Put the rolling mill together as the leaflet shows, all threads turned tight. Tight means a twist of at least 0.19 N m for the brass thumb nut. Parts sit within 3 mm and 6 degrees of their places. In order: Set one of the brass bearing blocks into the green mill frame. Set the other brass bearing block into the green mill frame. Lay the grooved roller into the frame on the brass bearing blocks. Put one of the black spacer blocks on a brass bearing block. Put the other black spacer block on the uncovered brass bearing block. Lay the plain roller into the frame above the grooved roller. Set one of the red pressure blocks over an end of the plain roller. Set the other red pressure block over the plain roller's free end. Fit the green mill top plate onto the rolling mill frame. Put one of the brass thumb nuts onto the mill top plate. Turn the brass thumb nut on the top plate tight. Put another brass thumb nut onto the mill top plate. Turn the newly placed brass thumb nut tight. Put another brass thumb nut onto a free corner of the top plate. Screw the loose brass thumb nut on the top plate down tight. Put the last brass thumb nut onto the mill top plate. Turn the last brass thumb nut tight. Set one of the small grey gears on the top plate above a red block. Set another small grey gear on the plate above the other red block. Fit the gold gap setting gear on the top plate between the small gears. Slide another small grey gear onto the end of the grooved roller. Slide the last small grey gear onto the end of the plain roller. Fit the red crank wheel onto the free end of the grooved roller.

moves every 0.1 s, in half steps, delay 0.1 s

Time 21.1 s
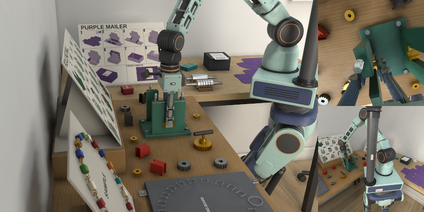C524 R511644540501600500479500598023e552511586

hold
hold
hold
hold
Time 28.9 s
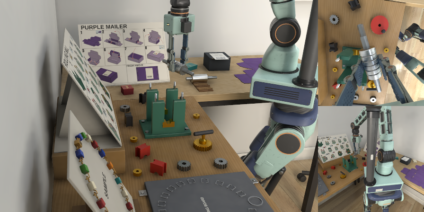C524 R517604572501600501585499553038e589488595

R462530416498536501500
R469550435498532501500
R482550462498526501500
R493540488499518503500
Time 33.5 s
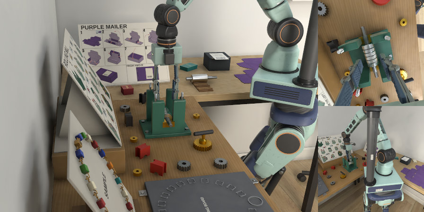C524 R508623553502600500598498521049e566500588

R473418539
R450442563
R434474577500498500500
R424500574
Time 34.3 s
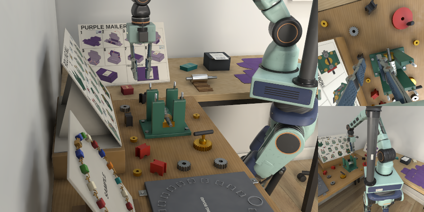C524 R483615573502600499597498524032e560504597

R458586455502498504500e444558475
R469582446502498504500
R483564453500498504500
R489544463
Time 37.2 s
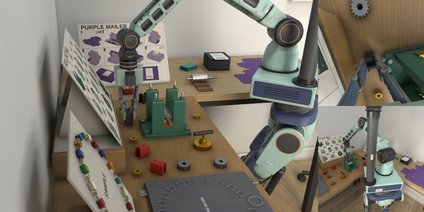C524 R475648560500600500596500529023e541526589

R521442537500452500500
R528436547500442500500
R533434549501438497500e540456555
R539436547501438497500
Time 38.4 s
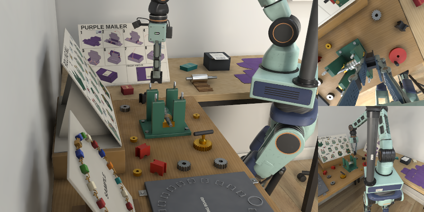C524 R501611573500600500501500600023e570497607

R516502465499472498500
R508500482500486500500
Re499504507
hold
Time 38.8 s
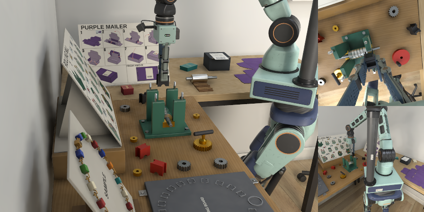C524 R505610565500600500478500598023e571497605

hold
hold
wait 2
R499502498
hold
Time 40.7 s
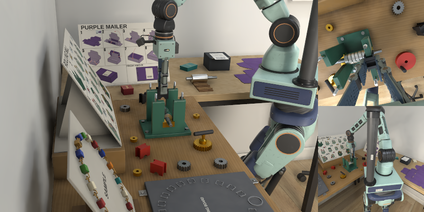C524 R505624565501600501479499598023e563502606

R500536500
R500528500
R500518500
R500508500
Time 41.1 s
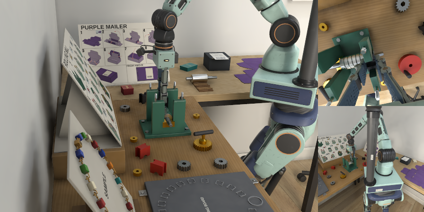C524 R505633565501600501479499598023e559506605

hold
hold
R500500500500500500510
hold
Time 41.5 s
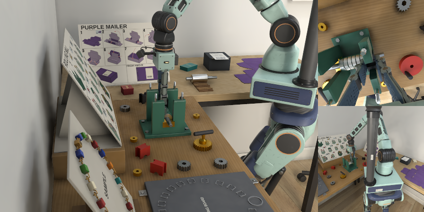C524 R505634565501600501479499598023e559506605

hold
hold
hold
hold
R500478500
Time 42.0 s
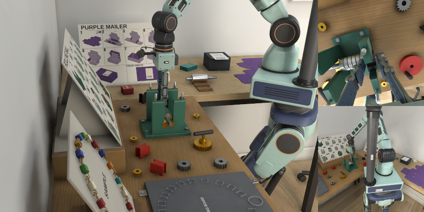C524 R505634565501600501479499598033e559506605

R500454500
R500430500
R498420505500498500500
R487440538500490500500
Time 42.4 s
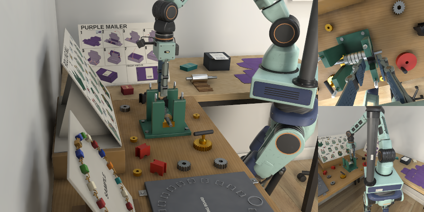C524 R505622565500600501478499598033e564502605

R475472571499480498500e511500543
R467500589499476498500e496516554
R465518594499476498509
R465530590500476500500
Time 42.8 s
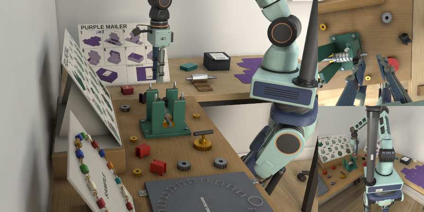C524 R500617581501600500464500593033e568501613

R468536586501478502500
R468542585501478502500
R469546584500476500500
R472552579500478500500
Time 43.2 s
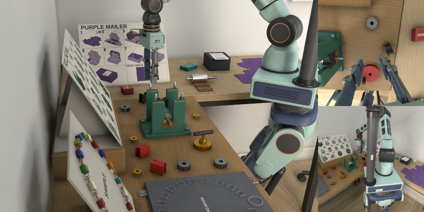C524 R492625600500600500448500586042e564508624

R476554568501480502500
R482544546501484502500
R489534531503488501500
R493518516
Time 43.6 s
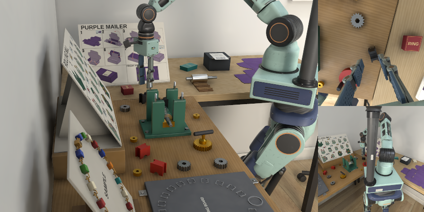C524 R488636613500600499437501578042e559517632

hold
hold
hold
R499514498
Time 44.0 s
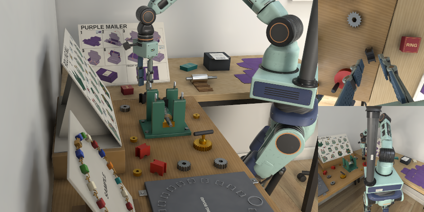C524 R487638614500600500436500577042e558518633

R499530498
R499542498
R500542500498500501500e485526511
R499534498e487522512
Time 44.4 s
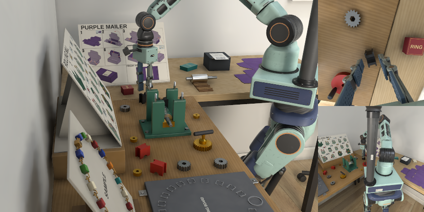C524 R487644614500600500436500577042e556521633

R500524500
R500512500500500500500
hold
hold
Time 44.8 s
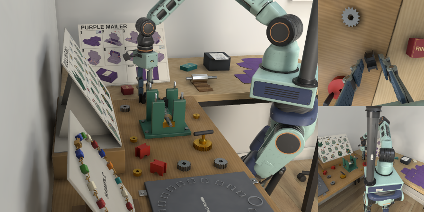C524 R487649614500600500436500577042e554524634

R500498500500500500460
R500500500500500500460
R500500500500500500460
hold
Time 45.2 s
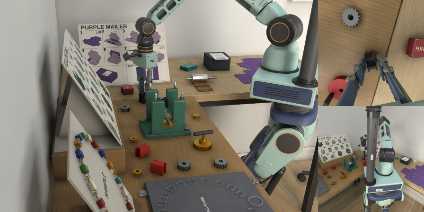C524 R487649614500600500436500577025e554524634

hold
hold
hold
hold
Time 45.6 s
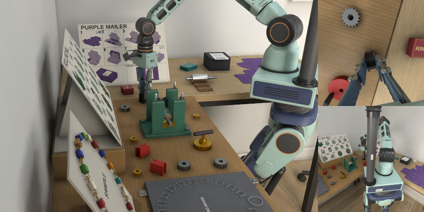C524 R487649614500600500436500577023e554524634

R501476497500502500500
R500448496500506500500
R504422490500510500500
R507408480500512500500
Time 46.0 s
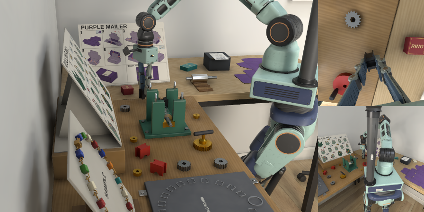C524 R487641613500600500438500579023e556521634

R512406465500512500500
R517406452501514497500
R522416437501514497500e531456464
R523428428499514498500
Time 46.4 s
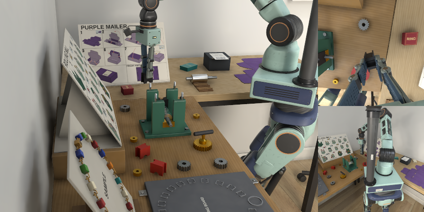C524 R490620604500600500447500584023e564509627

R525436418500514500500
R528444411500514500500
R529458408499516498500
R530466404497516499500
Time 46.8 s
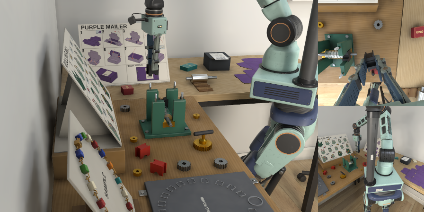C524 R496607586500600501456499590023e570500617

R531478401497514499500
R533486400500514500500
R532498398500514500500
R530508399498514501500
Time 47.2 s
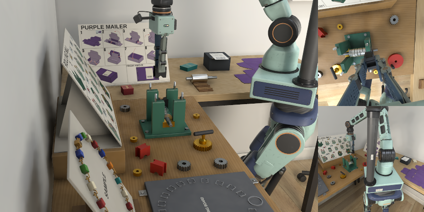C524 R504603561500600501468499595023e572496605

R530520404498514501500e480508467
R527528413498512501500e475512469
R520532433497510499500e477512470
R514528455497508499500e484510476
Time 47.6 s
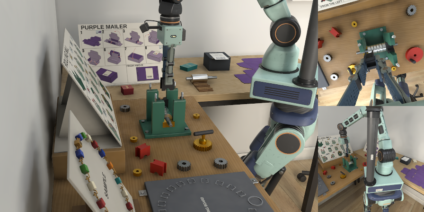C524 R509607544500600500476500597023e568498599

R507514480e492506490
R502502495
hold
R500500500
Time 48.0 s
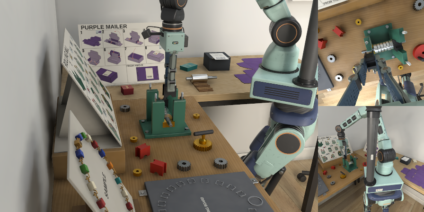C524 R511610540500600499479501598023e566499596

R500502500
R500510500
R500518500
R500520500
R498516501
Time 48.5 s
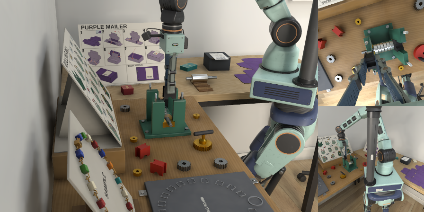C524 R511612540500600499479501598023e565500596

R498518501
R500522500
R500532500
R500542500
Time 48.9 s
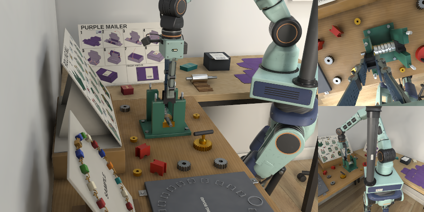C524 R511618540500600499479501598023e562502595

R500546500
R500546500
R500544500
R500538500
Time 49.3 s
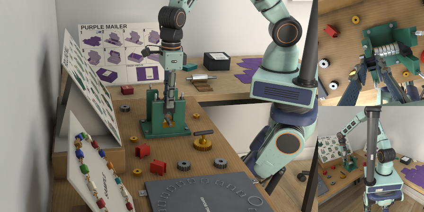C524 R511627540500600499479501598023e558505594

R500530500
R500518500
R500508500
R500502500
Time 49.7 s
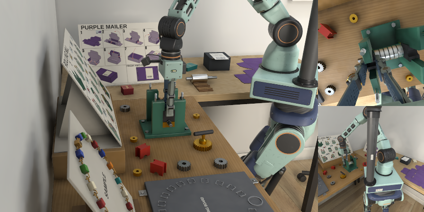C524 R511633540500600499479501598023e556508592

hold
hold
R500500500502500499510
hold
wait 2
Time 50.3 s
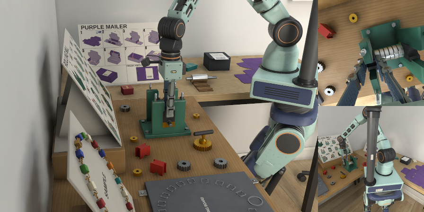C524 R511634540501600500479500598031e555508592

hold
hold
R500476500
R500450500e523480514
R503420501498506501500e537468517
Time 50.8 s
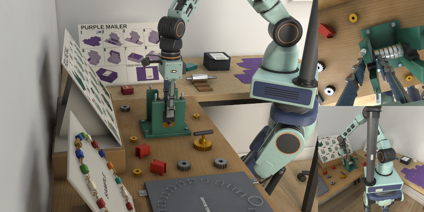C524 R511632540501600500479500598033e556507592

R505406511500514500500e550460516
R512416540500534500500
R523440573500556500500
R529464596500564500500
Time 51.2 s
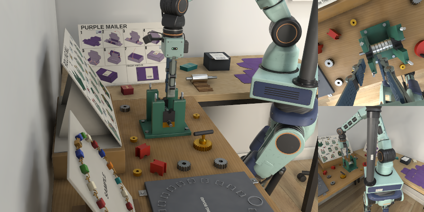C524 R512614544500600500492500600033e567498596

R532480604502566499500
R532490604501566497500
R532496606499566498500
R533502607500566500500
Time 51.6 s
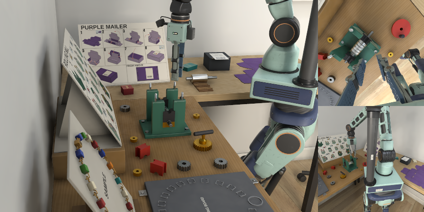C524 R518608565500600500541500591033e585489599

R532504606502564499525
R530508605502566499500
R532510604502564499500
R532512606502566499500
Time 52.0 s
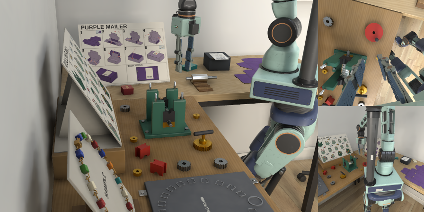C524 R525609589499600500580501560041e596486599

R532514606502566499500
R532518604500566500500
R530520605500566500500
R532522604502564499500
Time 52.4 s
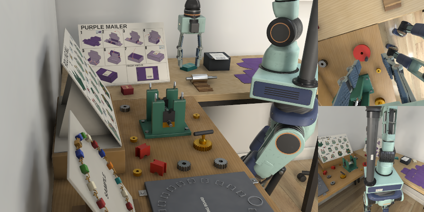C524 R532612612500600500599501514058e600485602

R529524603502564499500
R532526604502566499500
R530528605503566501500
R530530600503564501500e485514547
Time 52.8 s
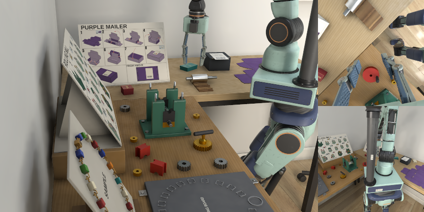C524 R540618638500600500591500458058e597487610

R529534598502564499500
R528538601502566499500
R527544597503566501500
R526544589503560501500
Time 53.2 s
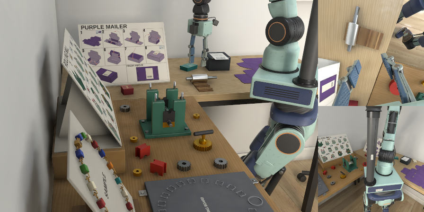C524 R546625658500600500564500423058e593491620

R524544581503556501500
R519536562503544501500
R511526539500528500500
R506514519500514500500
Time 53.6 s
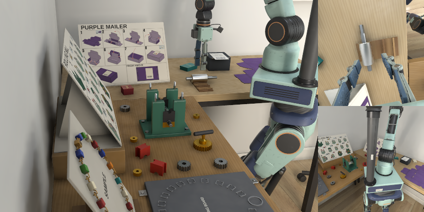C524 R551634675500600500528500404058e588497630

hold
hold
R499500498502500499500
hold
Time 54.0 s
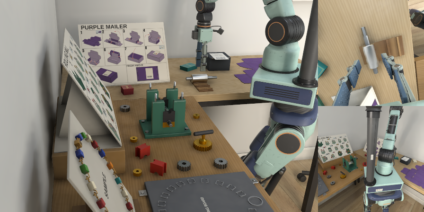C524 R552636678500600500521500402058e587498632

hold
R497520499498500501500
R496540500496500500500
R496552502
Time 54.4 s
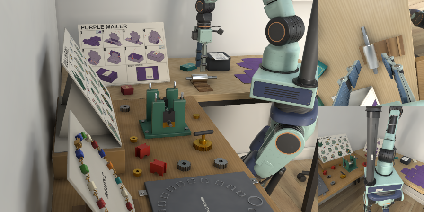C524 R551638677500600500521500402058e586499633

R498552501
R500546500
R498532501
R500516500
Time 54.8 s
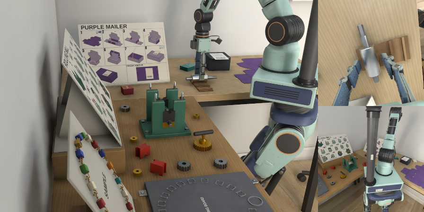C524 R551649677500600499521499402058e581505639

R500504500
hold
R500500500500500500460
R500500500500500500460
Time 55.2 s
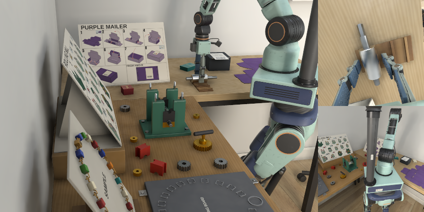C524 R551651677500600499521499402058e580506640

R500500500500500500460
R500500500500500500460
R500500500500500500461
hold
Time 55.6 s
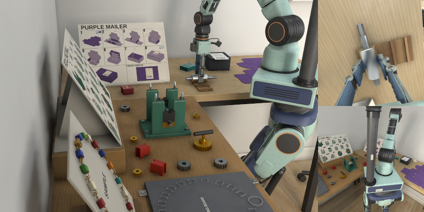C524 R551651677500600499521499402039e580506640

hold
hold
R499476498e517486493
R498450494500496500500e526472479
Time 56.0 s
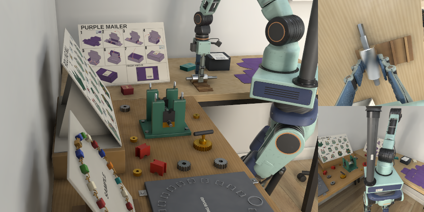C524 R551651677500600499521499402038e580506640

R489434468501486502500
R478426436500474500500
R472432416500468500500
R467438410500466500500
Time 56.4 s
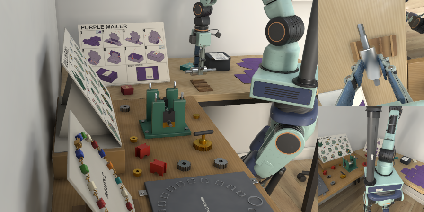C524 R548637668500600499534499406038e585498632

R468446405500466500500
R469450407500468500500
R468452405500466500500
R468452405498466501500
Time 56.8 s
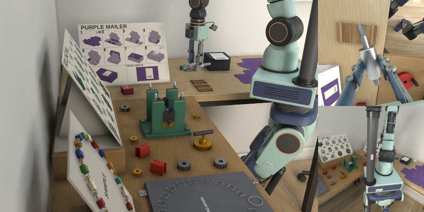C524 R541626648500600500557500418038e590491617

R469454407498468501500
R466456406500468500500
R465458404500468500500
R465460404498468501500
